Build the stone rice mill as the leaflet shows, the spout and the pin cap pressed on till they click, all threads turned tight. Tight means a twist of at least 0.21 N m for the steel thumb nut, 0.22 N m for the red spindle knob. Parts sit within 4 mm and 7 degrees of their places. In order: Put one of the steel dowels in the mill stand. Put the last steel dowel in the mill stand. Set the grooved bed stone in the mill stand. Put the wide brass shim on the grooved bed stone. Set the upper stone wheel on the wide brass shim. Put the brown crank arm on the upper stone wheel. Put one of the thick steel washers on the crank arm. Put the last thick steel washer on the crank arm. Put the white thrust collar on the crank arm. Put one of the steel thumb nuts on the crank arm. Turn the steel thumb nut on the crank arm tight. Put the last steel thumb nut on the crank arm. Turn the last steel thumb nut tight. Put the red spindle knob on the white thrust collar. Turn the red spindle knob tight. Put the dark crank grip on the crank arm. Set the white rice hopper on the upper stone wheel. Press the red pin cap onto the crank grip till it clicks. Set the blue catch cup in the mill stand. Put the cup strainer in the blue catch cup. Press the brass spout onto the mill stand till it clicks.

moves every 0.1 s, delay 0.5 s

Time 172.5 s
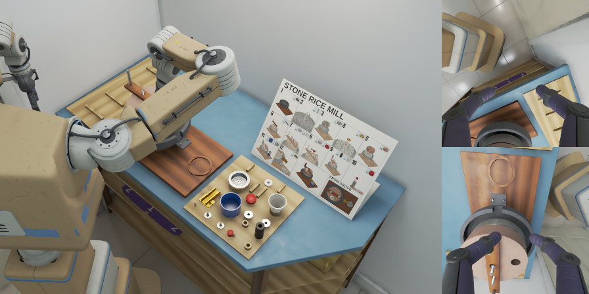C550 R459749485487599508435498424042t500470646i500529647e501665441 L354743500500600500461500592061t500539646i500461646e312647472

hold
hold
hold
hold
Rt500499500i500501500
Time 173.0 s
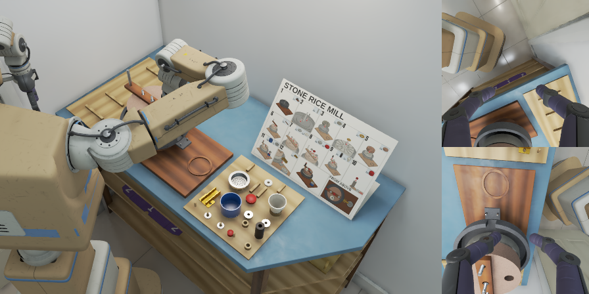C550 R461751482487599507435497424042t500470646i500529647e503666438 L354743500500600500461500592061t500539646i500461646e312647472

Rt500490502i500510502
R499499499t500474503i500526503
Rt500465501i500537501
Rt500470498i500534497
Rt500480496
hold
Rt500496499
hold
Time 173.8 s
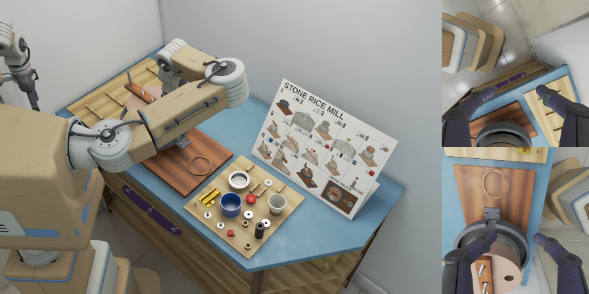C550 R461751482487599507435497424078t500452650i500546650e503666438 L354743500500600500461500592061t500539646i500461646e312647472

hold
R500501496t500510500i500490500
R502503492t500512500i500488500
R505506488500499499500t500511500i500489500
R507508486501499498500t500508500i500489500
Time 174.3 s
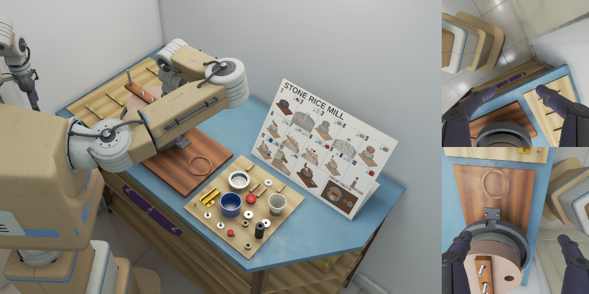C550 R461751482487599507435497424126t500425646i500573647e503666438 L354743500500600500461500592061t500539646i500461646e312647472

R508511483501498498500t500506500i500489500
R509512482501498498500t500505500i500489500
R510513481500498498500t500506499i500489499
R511513482499498498500t500507499i500489495
R511514482499497499500t500508500i500488490
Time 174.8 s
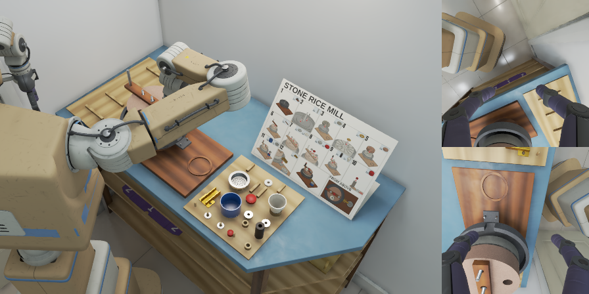C550 R463754479488599507435498424106t500438646i500561647e505668435 L354743500500600500461500592061t500539646i500461646e312647472

R511514483499497499500t500508500i500487486
R512514483498497500500t500508497i500489489
R512514483497497501500t500508493i500489494
R512514484496496501500t500508490i500490498
R512514484496496501500t500512487i500494499
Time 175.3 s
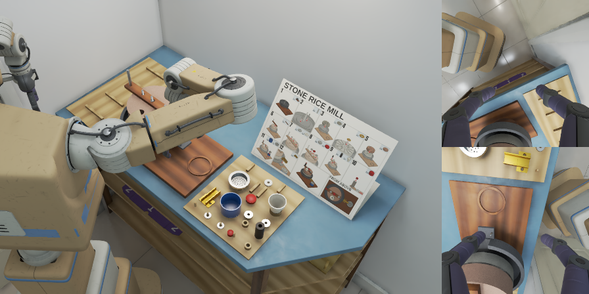C550 R469761470491599507438500421077t500449646i500542644e509672428 L354743500500600500461500592061t500539646i500461646e312647472

R512514483496497501500t500510491i500495500
R511514482497497501500t500508495
R511513482498497501500t500505499i500498500
R511513482498497501500t500505500
R510513481498497500500t500505500
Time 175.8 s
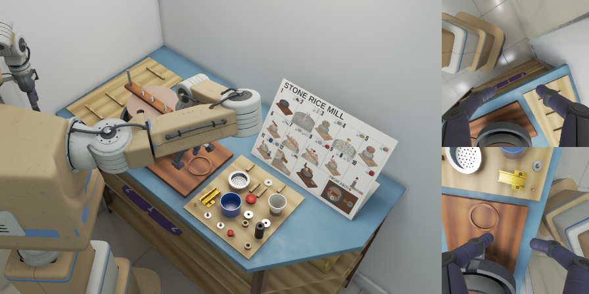C550 R475770462489599501444495418045t500463637i500524631e512676422 L354743500500600500461500592061t500539646i500461646e312647472

R509512481499497499500t500504500
R508512480500497498500
R508512480501497497500
R508512480502497496500
R507512480502497496500
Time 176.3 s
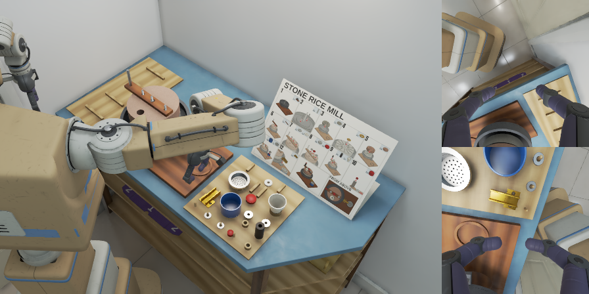C550 R482779451487599495449489415028t500476630i500521631e513679416 L354743500500600500461500592061t500539646i500461646e312647472

R506512481502498495500
R505512483503498495500
R503512486503498496500
R502511489502498496500
R501510492
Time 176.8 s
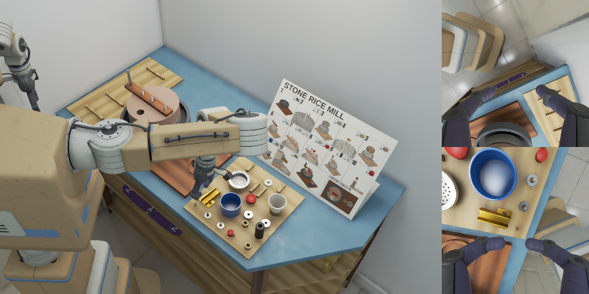C550 R487785442492600496453492412026t500478630i500521631e515680410 L354743500500600500461500592061t500539646i500461646e312647472

R500508496501499499500
R500507498e499505502
R499505499e500504501
Re499504501
hold
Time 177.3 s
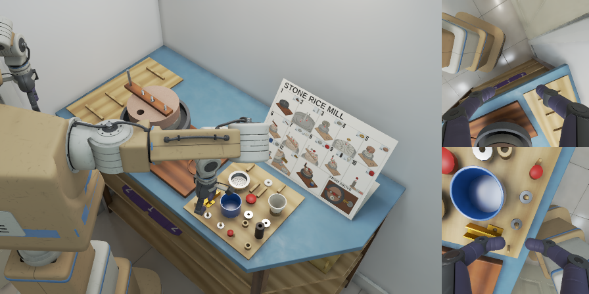C550 R490793435500600499456499410026t500478630i500521631e515682408 L354743500500600500461500592061t500539646i500461646e312647472

hold
hold
R499506500
R499515500
R499518499
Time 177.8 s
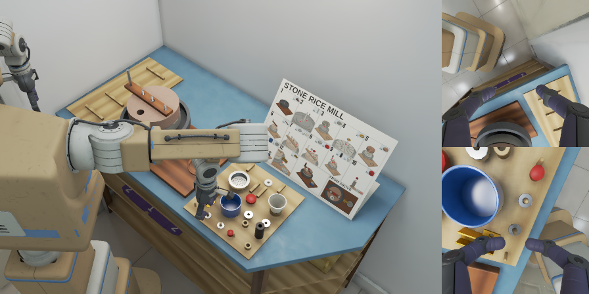C550 R490795435500600499456499410026t500478630i500521631e514684408 L354743500500600500461500592061t500539646i500461646e312647472

R500516499
R499513499
R499509499
R499504499
hold
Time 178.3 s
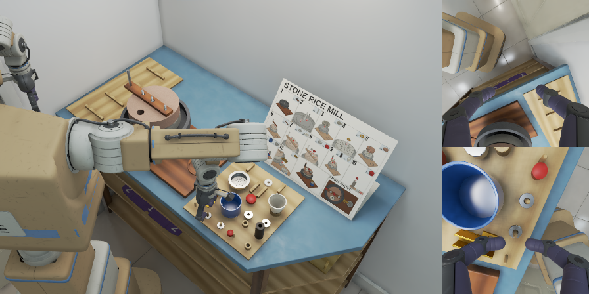C550 R490800435500600499456499410026t500478630i500521631e514686411 L354743500500600500461500592061t500539646i500461646e312647472

R499499499
hold
hold
hold
hold
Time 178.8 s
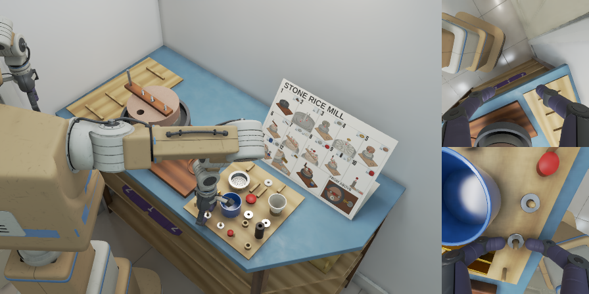C550 R490806435500600500456500410026t500478630i500521631e513689414 L354743500500600500461500592061t500539646i500461646e312647472

hold
Rt500504500i500495500
hold
Ri500495500
Rt500503500i500495500
R499500499t500499499i500498499
Rt500501498i500496497
R499499499i500496497
Rt500503499i500495498
hold
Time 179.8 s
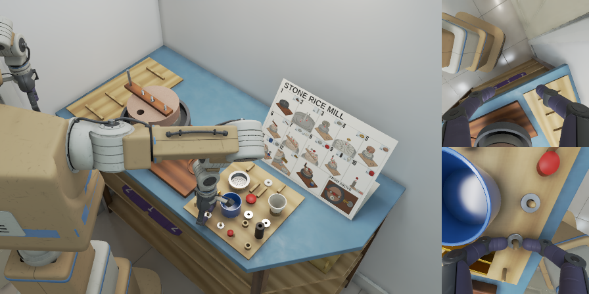C550 R490805435500600500456500410018t500482630i500516631e513689414 L354743500500600500461500592061t500539646i500461646e312647472

Ri500496499
hold
hold
R499498499
hold
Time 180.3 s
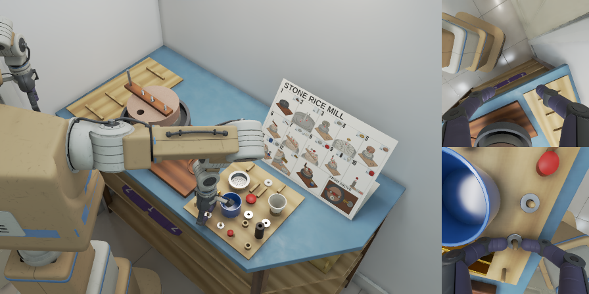C550 R490806435500600500456500410017t500482629i500515630e513689414 L354743500500600500461500592061t500539646i500461646e312647472

R499498500
hold
R499497500
R499496499
R499493499
R499488499t500503499i500495498
R499481500
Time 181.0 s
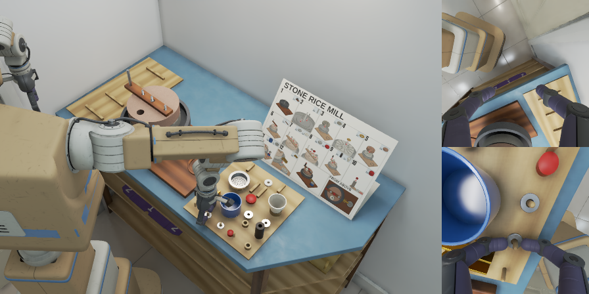C550 R490805435500600500456500410017t500482629i500515630e513689414 L354743500500600500461500592061t500539646i500461646e312647472

R496474507499502500500
R491468520498503501500
R486467531497503502500
R482468539497503503500
R480469541497504502500
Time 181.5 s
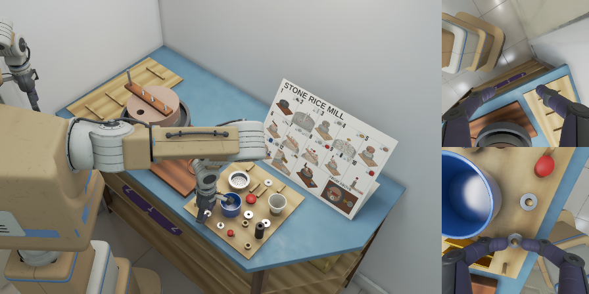C550 R489799436500600500456500410016t500482630i500515630e514686411 L354743500500600500461500592061t500539646i500461646e312647472

R479470540497504502500
R477469540497504501500
R476469540498503501500e483490541
R476468539499503500500e481486540
R475468537499504500500e479480538
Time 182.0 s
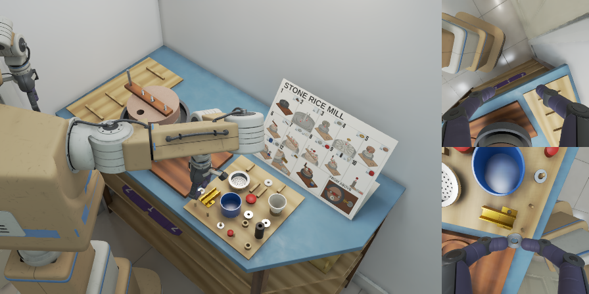C550 R481783454496600496451494413016t500482630i500515630e512683420 L354743500500600500461500592061t500539646i500461646e312647472

R474468537500504500500e475475537 Le503502500
R474468537500504499500e472471536
R474469536501504498500e469474533
R472470536502504498500e467477530
R471473536502504498500e464479528
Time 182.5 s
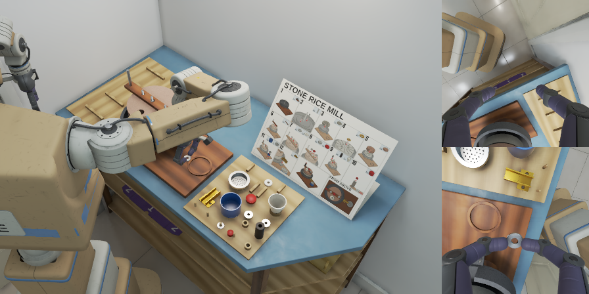C550 R470769472494600493446491417016t500482630i500515630e504677439 L354743500500600500461499592061t500539646i500461646e312647472

R470475538502504498500e459482528
R469478540503504498500
R470483541503505498500
R470489542503505498500
R470495542502504498500
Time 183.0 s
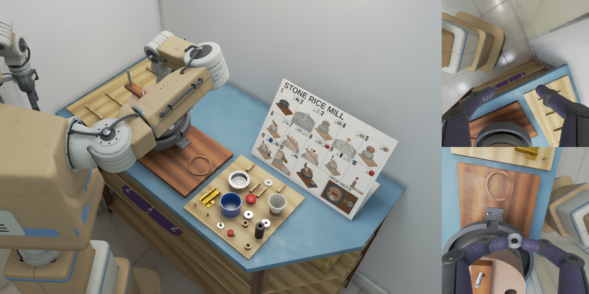C550 R457754492497600495439494421016t500482630i500515630e488663455 L354743500500600500461500592061t500539646i500461646e312647472

R473500540501504499500
R476506536501504499500e424524514
R482508529502503499500e435527507
R489509518e459525503
R496508506502501500500e484517500
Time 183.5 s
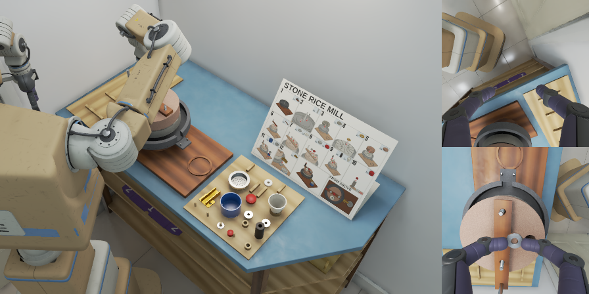C550 R439747517500600498432498426016t500482630i500515630e461661468 L354743500500600500461499592061t500539646i500461646e313647471

Re495510500
hold
hold
hold
hold
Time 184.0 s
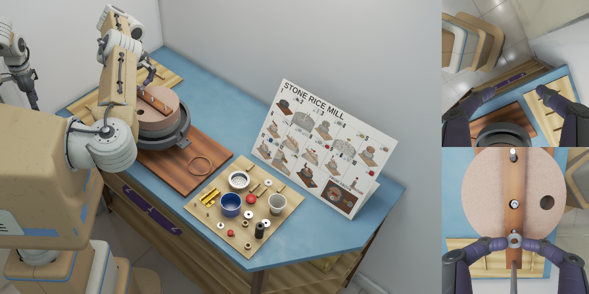C550 R432752529500600499429499429016t500482630i500515630e436671472 L353743500500600500461500592061t500539646i500461646e312647471

hold
R500500494
R500501493500500499500
R501502494499500499500
R500503495
R500504496
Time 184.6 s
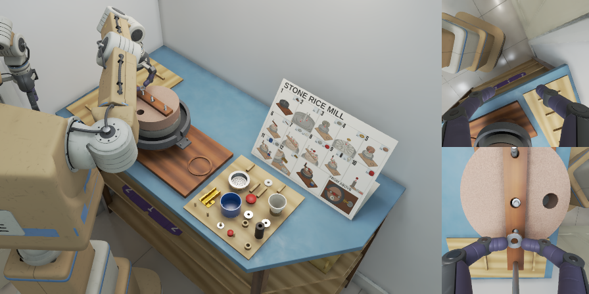C550 R433752529500600500429500429016t500482630i500515630e435672472 L354743500500600500461500592061t500539646i500461646e312647471

R500504496
R500504496
R500504496
R500504497
R500503496
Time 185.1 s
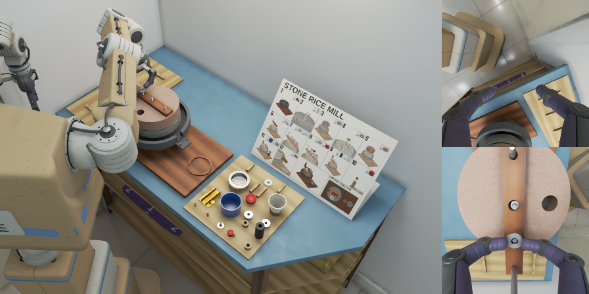C550 R433754528501600498429500429016t500482630i500515630e435673472 L354743500500600500461500592061t500539646i500461646e312647471

R500503496
R500503496
R500502496
R500498496
hold
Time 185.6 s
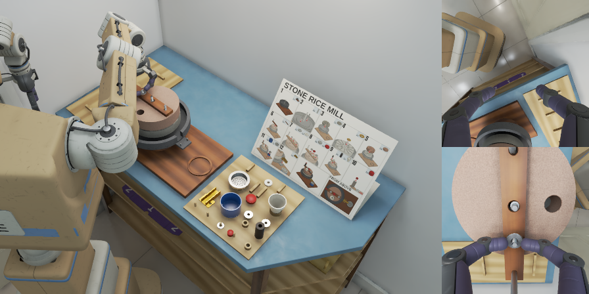C550 R433757528501600498429500429016t500482630i500515630e435675472 L354743500500600500461500592061t500539646i500461646e312647471

hold
hold
hold
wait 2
Rt500501499i500497499
Rt500499500i500501500
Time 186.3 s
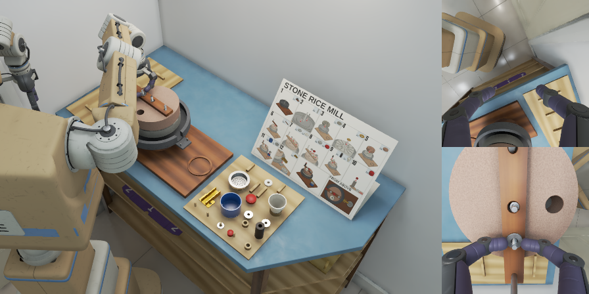C550 R433757528501600499429500429016t500482630i500515630e435675472 L354743500500600500461500592061t500539646i500461646e312647471

Rt500497500i500503500
Rt500495500i500505500
Rt500497500i500505500
Rt500499500
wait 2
R500492496
R500481496
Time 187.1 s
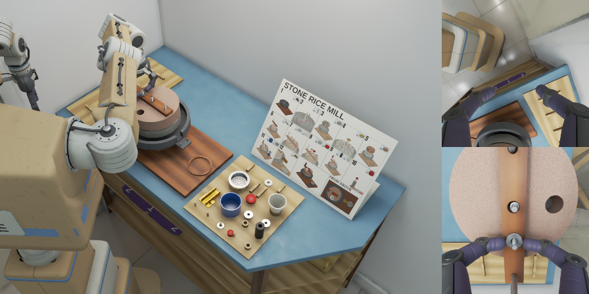C550 R433757528501600499429500429025t500478630i500519630e435675472 L354743500500600500461500592061t500539646i500461646e312647471

R508476489500502500500
R520476478500505500500
R531482468500507500500e566471493
R537489463500507500500e572478485
R539497459500507500500e566485479
R539502459500507500500e555490477
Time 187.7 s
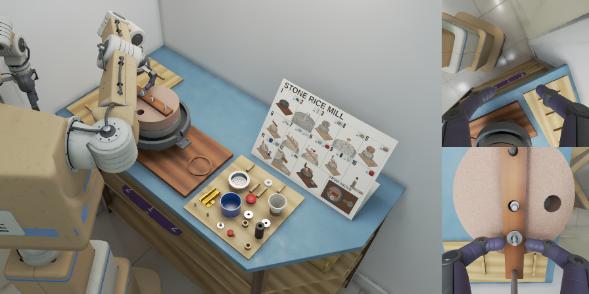C550 R434752527501600499429500430026t500478630i500521630e438670472 L353743500500600500461500592061t500539646i500461646e312647471

R536506460499507500500
R536508460499507500500
R536511460499507500500
R535512461500507500500
R533514461500506500500
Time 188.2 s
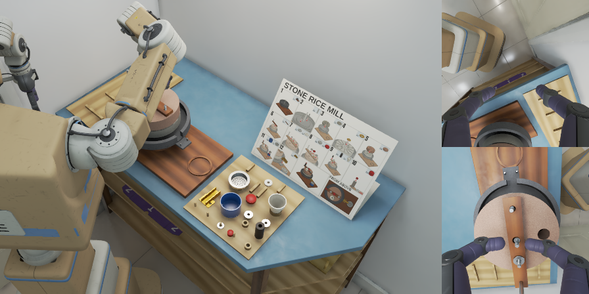C550 R453748510501600500420501440026t500478630i500521630e473659463 L354743500500600500461500592061t500539646i500461646e312647471

R532517461499507500500
R530521461499507500500
R528524461500508500500
R525527461500508500500
R521530463500507500500
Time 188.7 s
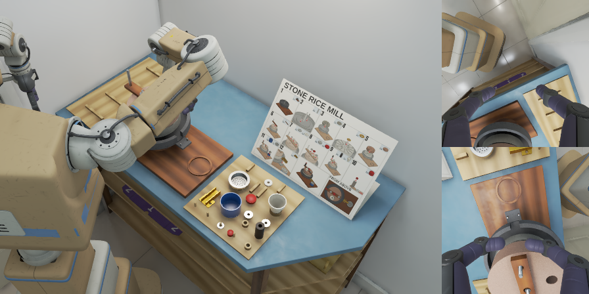C550 R472754490501600501413501450026t500478630i500521630e496662447 L354743500500600500461500592061t500539646i500461646e312647471

R516531466500506500500e512521476
R511530471500505500500e508519481
R507524478500504500500
R503516486500503500500
R501508491
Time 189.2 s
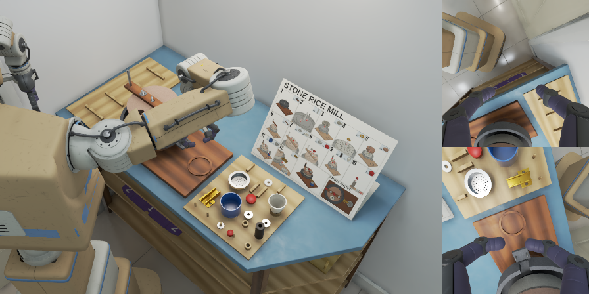C550 R487768470500600500407500463026t500478630i500521630e509672429 L354743500500600500461500592061t500539646i500461646e312647472

hold
hold
hold
B496499494
B486498479
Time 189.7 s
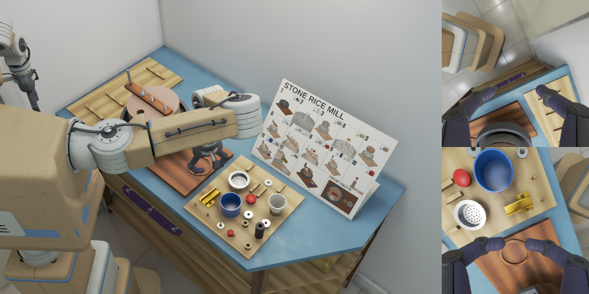C550 R491780460500600500405500469026t500478630i500521630e512678423 L354743500500600500461500592061t500539646i500461646e312647472

B475496461
R500498495 B468495451
B468495451
B476496464
B488498483
